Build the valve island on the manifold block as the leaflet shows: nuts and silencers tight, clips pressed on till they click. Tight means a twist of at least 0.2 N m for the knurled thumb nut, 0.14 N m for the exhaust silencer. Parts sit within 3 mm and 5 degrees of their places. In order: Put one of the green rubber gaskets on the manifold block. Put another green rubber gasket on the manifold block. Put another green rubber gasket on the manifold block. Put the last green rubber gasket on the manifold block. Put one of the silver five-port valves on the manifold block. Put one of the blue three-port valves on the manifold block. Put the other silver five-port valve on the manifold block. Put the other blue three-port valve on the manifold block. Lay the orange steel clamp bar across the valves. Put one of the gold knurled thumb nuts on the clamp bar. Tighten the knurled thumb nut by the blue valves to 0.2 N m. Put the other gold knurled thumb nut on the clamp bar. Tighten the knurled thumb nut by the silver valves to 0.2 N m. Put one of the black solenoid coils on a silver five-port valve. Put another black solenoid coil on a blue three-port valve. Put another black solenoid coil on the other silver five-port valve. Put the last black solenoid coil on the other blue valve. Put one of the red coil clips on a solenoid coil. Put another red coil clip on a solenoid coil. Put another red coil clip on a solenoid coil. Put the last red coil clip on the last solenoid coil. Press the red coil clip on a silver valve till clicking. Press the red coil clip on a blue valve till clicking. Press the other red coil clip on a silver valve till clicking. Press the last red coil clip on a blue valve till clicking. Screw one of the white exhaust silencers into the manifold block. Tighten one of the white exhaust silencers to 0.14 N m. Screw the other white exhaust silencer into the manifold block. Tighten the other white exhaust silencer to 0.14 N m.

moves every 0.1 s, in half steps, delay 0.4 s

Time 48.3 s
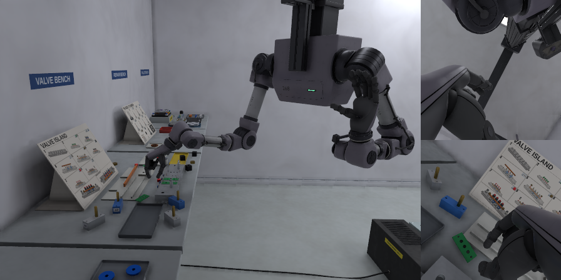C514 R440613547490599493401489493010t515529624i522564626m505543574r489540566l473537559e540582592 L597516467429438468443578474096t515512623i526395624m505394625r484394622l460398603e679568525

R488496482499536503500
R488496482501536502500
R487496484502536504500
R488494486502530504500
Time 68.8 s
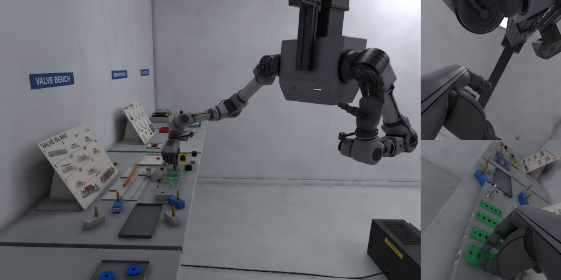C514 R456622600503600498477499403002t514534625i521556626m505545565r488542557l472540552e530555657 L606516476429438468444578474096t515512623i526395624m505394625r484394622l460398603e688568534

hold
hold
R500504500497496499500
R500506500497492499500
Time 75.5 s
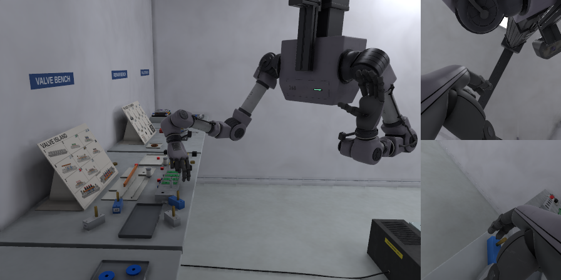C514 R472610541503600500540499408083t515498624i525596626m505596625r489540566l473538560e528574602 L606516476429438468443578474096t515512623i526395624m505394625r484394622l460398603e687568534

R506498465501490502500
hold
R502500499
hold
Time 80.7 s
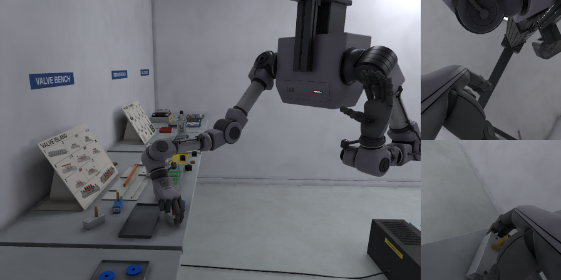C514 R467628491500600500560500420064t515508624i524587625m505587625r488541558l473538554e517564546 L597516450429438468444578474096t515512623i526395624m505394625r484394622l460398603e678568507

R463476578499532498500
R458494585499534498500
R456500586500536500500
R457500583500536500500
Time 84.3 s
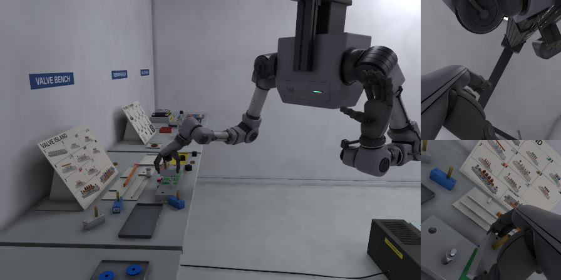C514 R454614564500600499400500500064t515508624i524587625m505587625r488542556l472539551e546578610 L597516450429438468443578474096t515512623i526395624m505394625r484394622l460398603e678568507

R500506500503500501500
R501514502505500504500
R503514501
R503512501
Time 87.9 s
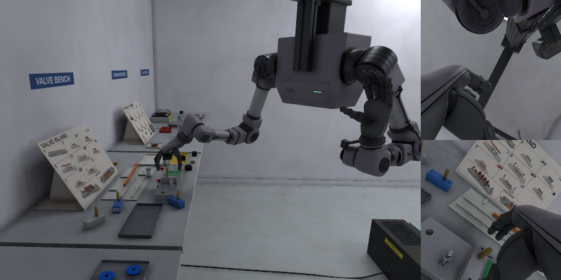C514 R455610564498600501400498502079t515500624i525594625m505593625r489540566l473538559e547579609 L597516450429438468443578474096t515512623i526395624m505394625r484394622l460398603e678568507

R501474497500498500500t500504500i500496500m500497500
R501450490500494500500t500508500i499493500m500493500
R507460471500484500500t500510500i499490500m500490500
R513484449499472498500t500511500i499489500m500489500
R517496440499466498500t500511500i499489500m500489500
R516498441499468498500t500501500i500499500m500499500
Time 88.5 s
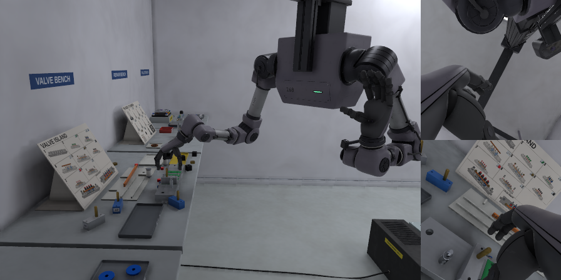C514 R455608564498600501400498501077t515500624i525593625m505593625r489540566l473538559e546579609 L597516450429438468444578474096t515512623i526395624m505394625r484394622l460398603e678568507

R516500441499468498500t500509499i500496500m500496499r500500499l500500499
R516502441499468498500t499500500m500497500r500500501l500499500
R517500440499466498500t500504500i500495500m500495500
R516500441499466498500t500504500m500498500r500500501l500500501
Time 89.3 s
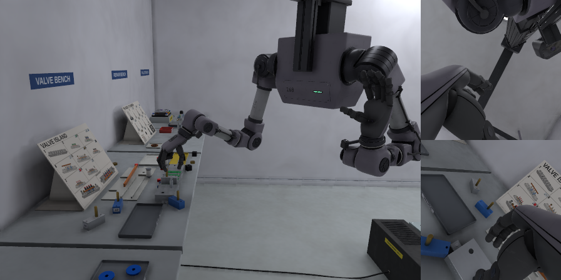C514 R461603542499600501409500459044t515517624i523576625m505576625r489540566l473537559e547583592 L597516450429438468443578474096t515512623i526395624m505394625r484394622l460398603e678568507

R511520462500478500500r500500501
R505534484500490500500
R503528496
hold
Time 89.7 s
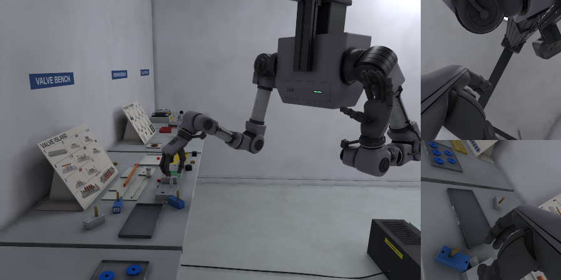C514 R465603529500600500422500438036t515522624i523573625m505573625r489540565l473538559e548584581 L597516450429438468443578474096t515512623i526395624m505394625r484394622l460398603e678568507

hold
hold
R500524500498500501500
R500550500
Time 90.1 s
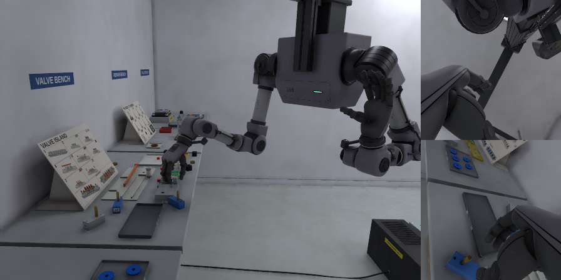C514 R466608524501600501429501430040t515519624i523574625m505574625r489540566l473538559e549584578 L597516450429438468444578474096t515512623i526395624m505394625r484394622l460398603e678568507

R503562501
R502560499
R500558500
R500550500
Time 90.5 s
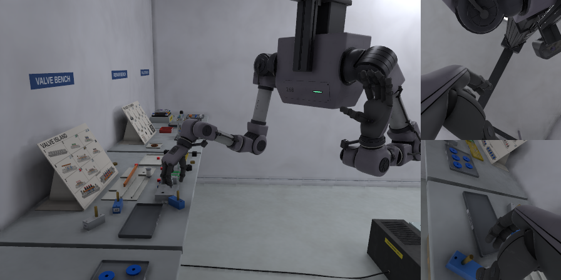C514 R466612523500600500429500430040t515519624i523574625m505574625r489540566l473538559e550584578 L597516450429438468443578474096t515512623i526395624m505394625r484394622l460398603e678568507

R500538500
R500526500
hold
hold
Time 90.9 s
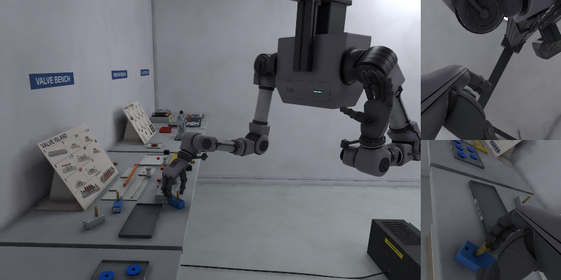C514 R466625523500600500429500430040t515519624i523574625m505574625r489540566l473538559e553585579 L597516450429438468444578474096t515512623i526395624m505394625r484394622l460398603e678568507

R500500500
hold
Rt500502500i500499500m500498500
Rt500505500i500495500m500495500
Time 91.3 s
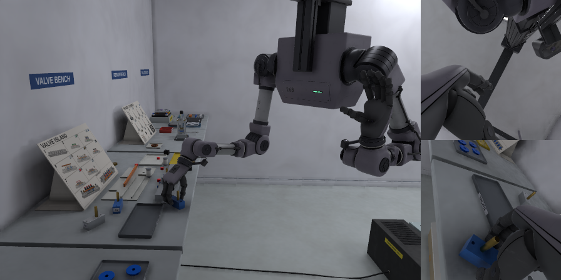C514 R466629523500600500429500430040t515519624i523574625m505574625r489540566l473538559e553585579 L597516450429438468444578474096t515512623i526395624m505394625r484394622l460398603e678568507

hold
Rt500504500i500496500m500495500
Rt500504500i500496500m500495500
Ri500496500m500495500
Rt500504500i500496500m500499500
Rt500499500i500495500
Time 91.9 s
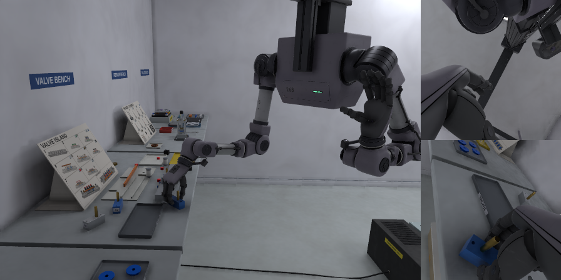C514 R466629523500600500429500430031t515524624i523570625m505570625r489540566l473538559e554585579 L597516450429438468444578474096t515512623i526395624m505394625r484394622l460398603e678568507

Rt500506499i500498500m500496499
Rt502520494i499491497m500489496r500500498l500500498
Rt504534487i499485495m500483493r500500497
Rt504537484i499483494m500482492l500500497
Ri499482493m500481491r500500497
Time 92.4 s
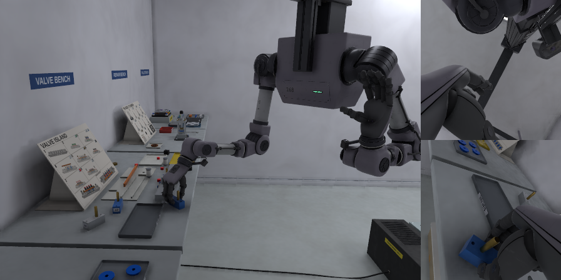C514 R466629523500600500429500430026t515526625i522566626m505567626r489540566l473538559e554585579 L597516450429438468444578474096t515512623i526395624m505394625r484394622l460398603e678568507

Rr500500497l500500498
Rl500500498
Rr500500497l500500498
hold
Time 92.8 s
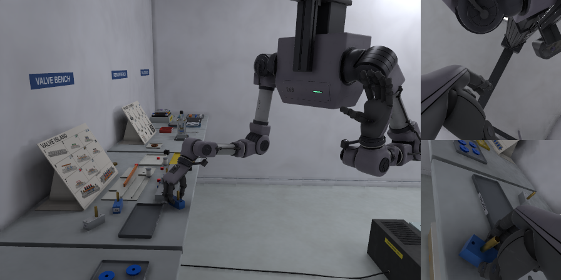C514 R466629523500600500429500430022t515528624i522565625m505565625r489540563l473538557e554585579 L597516450429438468444578474096t515512623i526395624m505394625r484394622l460398603e678568507

R500498500r500501497l500501498
R500484500
R500464500
R497436499t505536485r500501498l500501498
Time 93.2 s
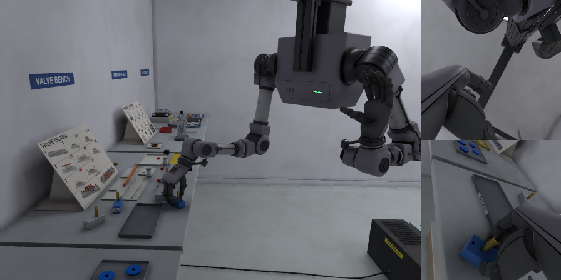C514 R466629523500600500429500430022t514528624i522565625m505565625r489540560l473538554e554585579 L597516450429438468444578474096t515512623i526395624m505394625r484394622l460398603e678568507

R497416499
R500416500
R500432500
R500460500
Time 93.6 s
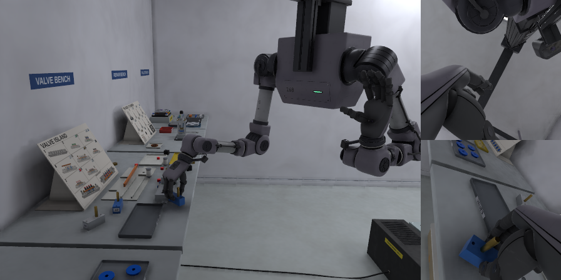C514 R467624524500600500429500430022t514528624i522565625m505565625r488541557l473539553e553585579 L597516450429438468444578474096t515512623i526395624m505394625r484394622l460398603e678568507

hold
hold
hold
B500500499
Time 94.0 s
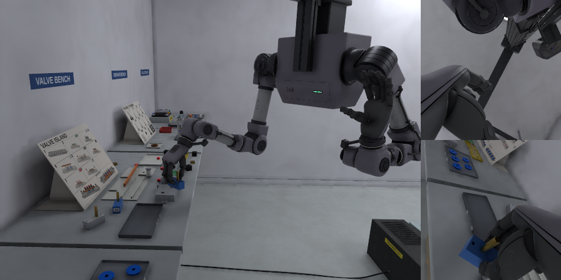C514 R466608524500600499429499430022t514528624i522565625m505565625r488542556l472540551e550584578 L597516450429438468444578474096t515512623i526395624m505394625r484394622l460398603e678568507

B500503491
B500509476
B500515459
Rt506536484r500501500l500501500 B501519446
B502522438
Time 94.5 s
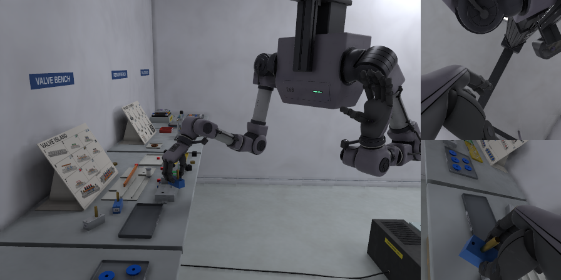C514 R466607524500600500429500430022t514528624i522565625m505565625r488542556l472540551e550584578 L597516450429438468443578474096t515512623i526395624m505394625r484394622l460398603e678568507

B502524433
B502523435
B502520442
B501516453
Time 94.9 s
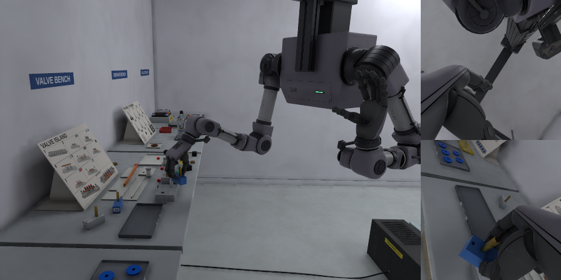C514 R469607535500600499421500438022t514528624i522565625m505565625r488542556l472540551e557584579 L590516446425438476441578481096t515512623i526395624m505394625r484394622l460398603e677568494

B501512467
B500506484
hold
hold
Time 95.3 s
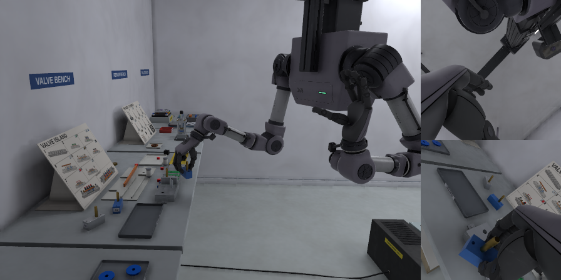C514 R475607552500600499411500455022t515528624i522565625m505565625r488543556l472541551e571584579 L576516442422438491438578492096t515512623i526395624m505394625r484394622l460398603e671568472

hold
hold
hold
hold
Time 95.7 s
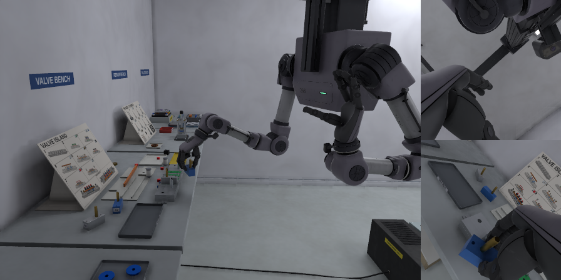C514 R477607558500600499408500461022t515528624i522565625m505565625r488543556l472541551e575584578 L572516441422438496438578496096t515512623i526395624m505394625r484394622l460398603e668568465

R493498513500510500500
R488500525500522500500
R484500534500530500500
R483500539500534500500
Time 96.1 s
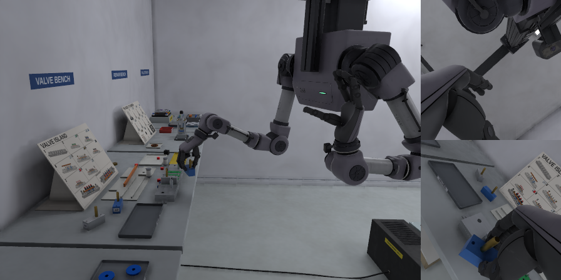C514 R477607558500600500408500460022t515528624i522565625m505565625r488543556l472541551e575584578 L572516442422438496438578496096t515512623i526395624m505394625r484394622l460398603e669568465

R481498540500536500500
R481498540500536500500
R480498538501536502500
R481498540503536501500
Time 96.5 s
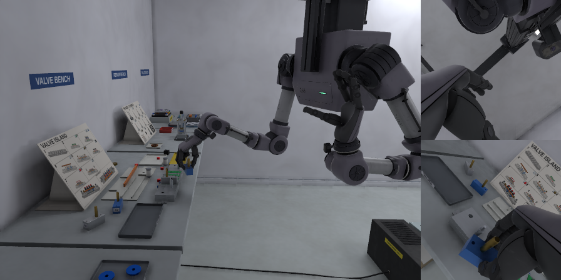C514 R475607562500600499403500474022t515528624i522565625m505565625r488543556l472541551e574584580 L572516442422438496438578496096t515512623i526395624m505394625r484394622l460398603e669568465

R483500539502536499500
R481500540500536500500
R480498538500534500500
R480498538500536500500
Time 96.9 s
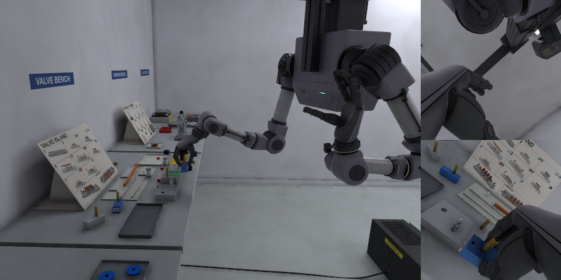C514 R471607571500600499400500501022t515528624i522565625m505565625r488543556l472541551e572584582 L572516442422438496438578496096t515512623i526395624m505394625r484394622l460398603e669568465

R482500537503536501500
R482500537503534501500
R484500529500534500500
R486498519500536500500
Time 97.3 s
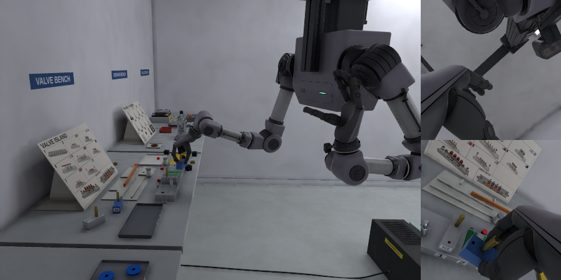C514 R467607580500600499404500528022t515528624i522565625m505565625r488543556l472541551e568583584 L572516442422438496438578496096t515512623i526395624m505394625r484394622l460398603e669568465

R489498504500536500500
R491498491502534499500
R492500486502534499500
R491500484500536500500
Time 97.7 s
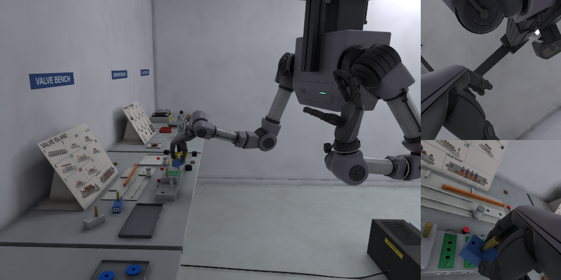C514 R463607588500600499415500553022t515528624i522565625m505565625r488543556l472541551e562581585 L572516442422438496438578496096t515512623i526395624m505394625r484394622l460398603e669568465

R491500484500536500500
R491498484502536499500
R491498484502534499500
R493498483500534500500
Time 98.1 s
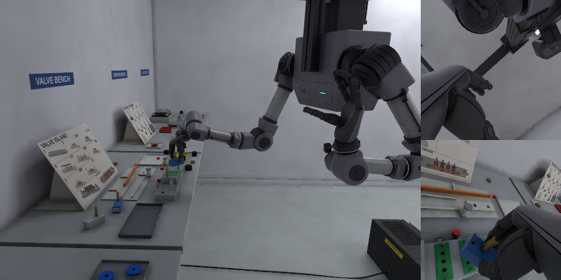C514 R461607587500600500432500574022t515528624i522565625m505565625r488543556l472541551e556580577 L572516442422438496438578496096t515512623i526395624m505394625r484394622l460398603e669568465

R493500483500534500500
R491500484500536500500
R491498484500534500500
R491498484500534500500
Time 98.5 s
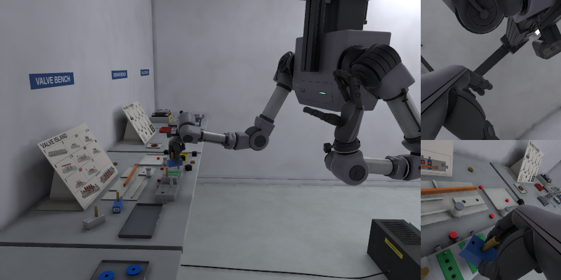C514 R459607583500600500455500589022t515528624i522565625m505565625r488543556l472541551e550577569 L572516442422438496438578496096t515512623i526395624m505394625r484394622l460398603e669568465

R491502484500534500500
R491510484500534500500
R495530491500522500500
R498544496
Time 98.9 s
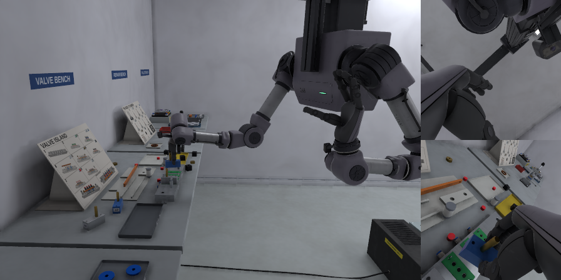C514 R457607580500600500480500598022t515528624i522565625m505565625r488543556l472541551e543572564 L572516442422438496438578496096t515512623i526395624m505394625r484394622l460398603e669568465

R502534499
R500510500500500500500
hold
hold
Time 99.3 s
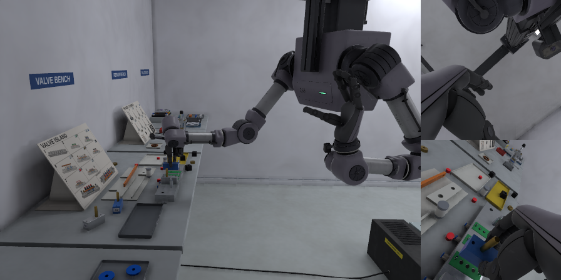C514 R456610577499600500503500600022t515528624i522565625m505565625r488543556l472541551e536567560 L572516442422438496438578496096t515512623i526395624m505394625r484394622l460398603e669568465

R499508498500496500500
R498516496500494500500
R499514498
R498510501
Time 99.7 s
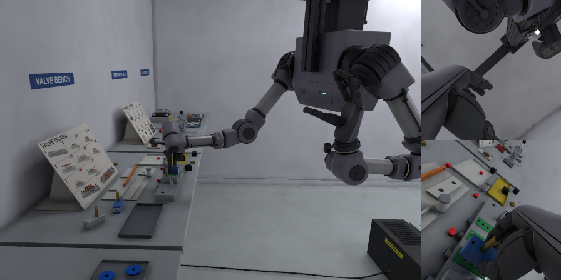C514 R456615577500600500504500600022t515528624i522565625m505565625r488543556l472541551e536567560 L572516442422438496438578496096t515512623i526395624m505394625r484394622l460398603e669568465

R498510501
R500508500
R500504500
hold
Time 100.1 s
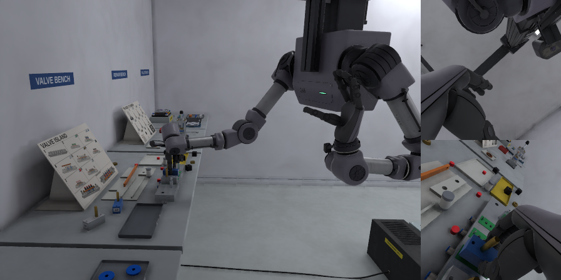C514 R455617576500600500501500600022t515528624i522565625m505565625r488543556l472541551e537567560 L572516442422438496438578496096t515512623i526395624m505394625r484394622l460398603e669568465

hold
hold
R500506500t504536484m500482492
R500512500
